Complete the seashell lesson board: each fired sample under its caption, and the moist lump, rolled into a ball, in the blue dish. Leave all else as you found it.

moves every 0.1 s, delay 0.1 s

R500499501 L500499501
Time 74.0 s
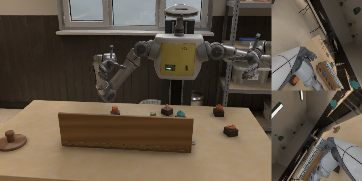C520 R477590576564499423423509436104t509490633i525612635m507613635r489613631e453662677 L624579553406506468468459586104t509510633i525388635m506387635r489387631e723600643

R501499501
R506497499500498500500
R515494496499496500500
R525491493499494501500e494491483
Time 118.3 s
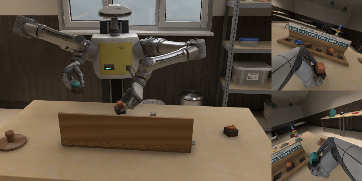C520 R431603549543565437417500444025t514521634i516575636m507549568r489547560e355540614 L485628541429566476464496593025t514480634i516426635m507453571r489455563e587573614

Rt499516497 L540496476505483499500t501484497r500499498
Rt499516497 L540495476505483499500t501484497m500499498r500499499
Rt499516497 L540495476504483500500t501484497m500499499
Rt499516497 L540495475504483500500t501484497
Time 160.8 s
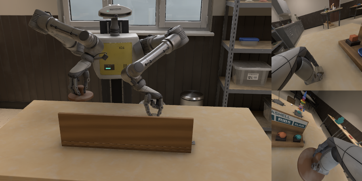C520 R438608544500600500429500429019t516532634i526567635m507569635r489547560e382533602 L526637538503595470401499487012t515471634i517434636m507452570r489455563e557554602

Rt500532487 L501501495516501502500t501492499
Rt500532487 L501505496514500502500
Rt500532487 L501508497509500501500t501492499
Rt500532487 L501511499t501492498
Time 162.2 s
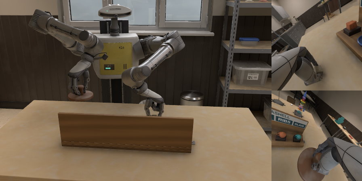C520 R437608544500600500429500429019t516532634i526567635m507569635r489547560e382533602 L526639537500600494401499488010t515470633i517436635m507452570r489455563e552561598

Rt499532487 L501500501
Rt499532487m498482492 Lt501493499
Rt499532487 Lt501493499
Rt499532487 Lt501493499
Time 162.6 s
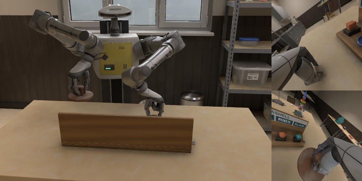C520 R438608543500600500429500429019t516532634i527566635m507569635r489547560e382533602 L526639537500600494401499488011t515471634i517436635m507452570r489455563e552560599

Rt499532487 Lt501493499
Rt499532487 L501501501t500497500i500501500m500500502r500500502
Rt499532487 L501500501t499505500i500489501m500501505r500501505
Rt499532487 Lt498511500i499481500m500502508r500502507
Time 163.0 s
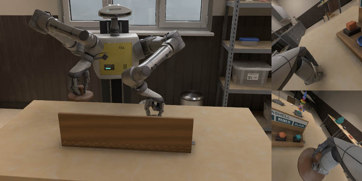C520 R438608544500600500429500429018t516533634i527566635m505568635r489547560e382533602 L526639537500600494401499488011t515471634i517435635m507452571r489455563e552560599

Rt499532487 Lt498512500i499482500m499501506r500501506
Rt499532487 L501498501m499500505r500501504
Rt499532487 L500496502r500500502
Rt498532487 L500497502
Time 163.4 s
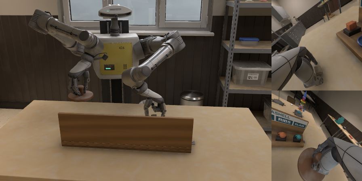C520 R438608544500600500429500429018t516533634i527566635m505568635r489547560e382533602 L526639536500600494401500488031t513482634i516416635m507453579r489456571e552560599

Rt498532487
Rt498532487
Rt498532487
Rt498532487 L500498501i500499500
Rt498532487 L501488503497500499500t500502500i501498500
Rt498532487 L503477505494500499500
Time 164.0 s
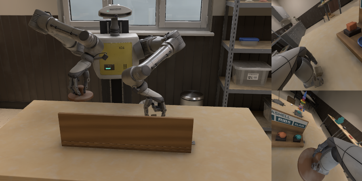C520 R438608544500600500429500429018t516533634i527566635m505568635r489547560e382533602 L526638537500600494401500488033t513483634i516415635m506453580r489457571e552560599

Rt498532487 L509471508491500499500i500499500
R501499501500499500500t498532487i496485494 L517471512489500499500
R509500499500496500500t498532487 L529474518488500498500
R519502496500492500500t498532487 L540478523488499498500e537477528
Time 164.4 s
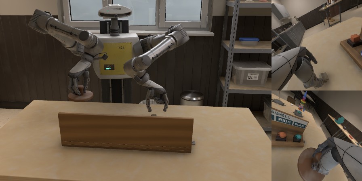C520 R438608544500600500429500429018t516533634i527566635m505568635r489547560e382533602 L529629538502599483401500488035t513485634i516414635m506453580r489457571e560551604

R529505492500487500500t498532487m501483492e519505491 L546483526488499498500
R537507490499484500500t497532487 L548486527488500498500
R540507489499483500500t497532487 L549488527488500498500
R540507489499482499500t497532487 L549489527489499498500
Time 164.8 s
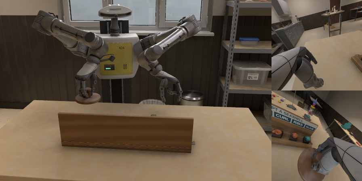C520 R449610540500600500443500418019t516532634i525566635m507568635r489547560e389534599 L549619548504593462401499488035t513485634i516413635m506453580r489457571e578541618

R540508488499482499500t497532487 L548488526488499498500
R540508489499482499500t497532487 L547488526488500498500
R541507489499481499500t497532487 L547489527488500497500
R541507489499481499500t497532487 L547489527488499497500
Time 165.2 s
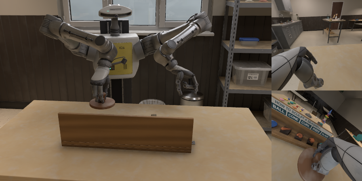C520 R464614535500600500463500407019t516532634i525566635m507568635r489547560e398539594 L568615557505585448401499488035t513485634i516413635m506453580r489457571e597540638

R540508488499482499500t497532487 L546489526488499498500
R539508488499482499500t497532487 L544490524489500498500e525509551
R539507489499481499500t497532487 L535492520491500498500
R540507489499481498500t497532487 L524493515493499498500
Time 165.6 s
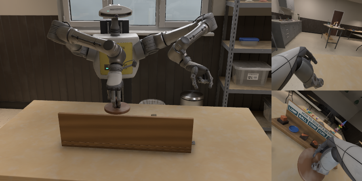C520 R482617529500600500490500401019t516532634i525566635m507568635r489547560e408546590 L589611567508574434401499488035t513485634i516413635m506453580r489457571e611543661

R540508488499482498500t497532487 L512496508496499499500
R539508488499482499500t497532487
R538508488499482499500t496532487
R536507489499483499500t496532487 L499499501
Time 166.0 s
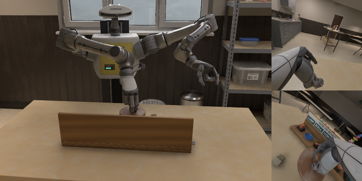C520 R502621523500600500520500402019t516532634i525566635m507568635r489547560e419555587 L598608571509568427401500488035t513485634i516413635m506453580r489457571e614546670

R529505492499487499500t496532487
R521503495499491498500t496532487
R510501498499495498500t496532487
R502499500499498499500t496532487
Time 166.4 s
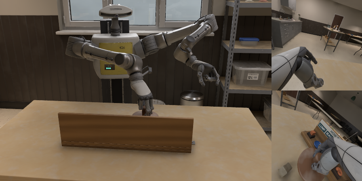C520 R514624518501600500538499408019t516532634i525566635m507568635r489547560e429564586 L599609571509568427401500487035t513485634i516413635m506453580r489457571e614546670

Rt496532487
Rt496532487
Rt496532487
Rt496532487
Rt496532487
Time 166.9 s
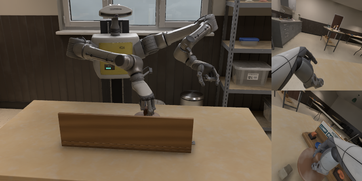C520 R516624518502600499541498409019t516532634i525566635m507568635r489547560e429565586 L598608571509568427401500487035t513485634i516413635m506453580r489457571e614546669

R498499501t496532487 L498498501
Rt496532487
Rt496532487
Rt496532487
Rt496532487
R500499506t495532487
R505500517t495532487
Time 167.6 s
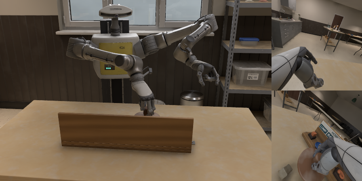C520 R516624518502600499541498409019t516532634i525566635m507568635r489547560e429565586 L598608571509568427401500487035t513485634i516413635m506453580r489457571e614546669

R510501527499500501500t495532487
R513502534499500502500t495532487
R511506531t495532487
R507510520t495532487
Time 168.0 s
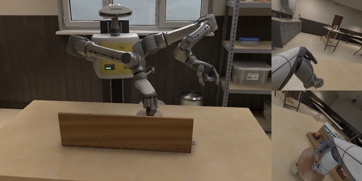C520 R520626528501600498541498409019t516532634i525566635m507568635r489547560e430561587 L598608571509568427401500487035t513485634i516413635m506453580r489457571e614546669

R502512507499500500500t495532487
R500510499497500498500t495532487
R502507496498500496500t495532487
R510506497502500495500t495532487i498486495
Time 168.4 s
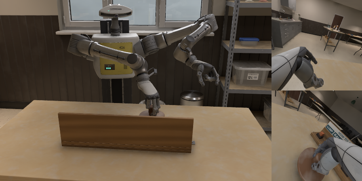C520 R522629532502600496541495409019t516532634i525566635m507568635r489547560e430560587 L598608571509568427401500487035t513485634i516413635m506453580r489457571e614546669

R516505503505500496500t495533487
R518505515505500498500t495533487
R513505526505500500500t495532487
R507505534505500500500t495532487
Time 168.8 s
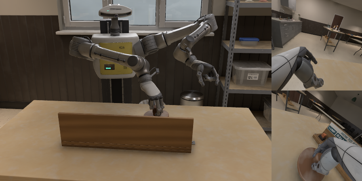C520 R528630534507600501541498409019t516532634i526566635m507568635r489547560e433564587 L598608571509568427401500487035t513485634i516413635m506453580r489457571e614546669

R500506536505499502500t495532487
R495506531503499506500t495532487m499484493e505492503
R491507522500500508500t495533487e506488505
R488507514495500508500t495532487
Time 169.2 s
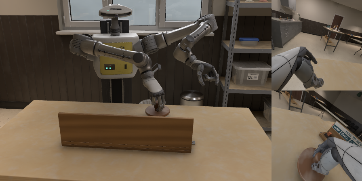C520 R530630546505600507541504409018t516532634i526566635m507568635r489547560e434560588 L598608571509568427401500487035t513485634i516413635m506453580r489457571e614546669

R485506505493500506500t495533487
R484504492494500502500t495533486
R487503478497500499500t495533486
R493503468498500498500t495533487
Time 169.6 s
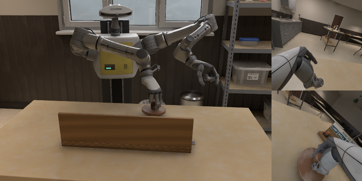C520 R525630548497600498541499409019t516532634i527565635m507568635r489547560e433553589 L598608572509568427401500487035t513485634i516413635m506453580r489457571e614546669

R500503465497500498500t495533487
R506502466496500497500t495533487
R509504471497500495500t495532487
R511505480501500492500t495532487
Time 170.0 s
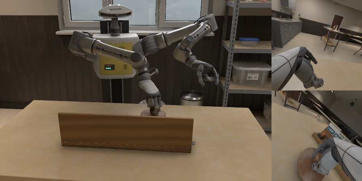C520 R524630536500600494541494409019t516532634i526565635m507568635r489547560e433559588 L598608571509568427401500487035t513485634i516413635m506453580r489457571e614546669

R513504491504500491500t495533487
R516504501505500493500t495533487
R517504510505500496500t495532487
R514503518504500500500t495532487
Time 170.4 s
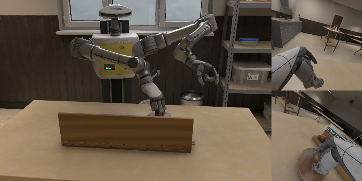C520 R530630529511599499540494409019t516532634i526566635m507568635r489547560e435566587 L598608571509568427401500487035t513485634i516413635m506453580r489457571e614546669

R509502525503499503500t495532487
R502502529502499505500t495532487
R493503530501500507500t495532487
R484503528500500507500t495532487
